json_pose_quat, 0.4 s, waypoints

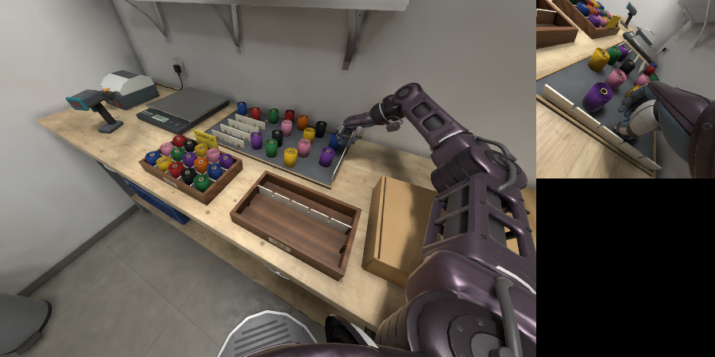R 556 -424 88, 6 7 -100, 72 69 9, 16, tips 12 25 105, 20 53 105, 5 53 105, -9 34 56, -18 32 50. Base. Camera 128 -25 459, 66 -18 -73, -27 -96 0
{"arm": {"position": [0.556, -0.424, 0.088], "rotation": [0.014, 0.390, 0.920, 0.044], "gripper": 0.016, "thumb": [0.012, 0.025, 0.105], "index": [0.020, 0.053, 0.105], "middle": [0.005, 0.053, 0.105], "ring": [-0.009, 0.034, 0.056], "little": [-0.018, 0.032, 0.050]}, "base": [0.000, 0.000, 0.000]}

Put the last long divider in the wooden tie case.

{"arm": {"position": [0.551, -0.431, 0.037], "rotation": [0.018, 0.387, 0.921, 0.042], "thumb": [0.012, 0.025, 0.104], "index": [0.020, 0.054, 0.105], "ring": [-0.009, 0.034, 0.055], "little": [-0.018, 0.032, 0.049]}}
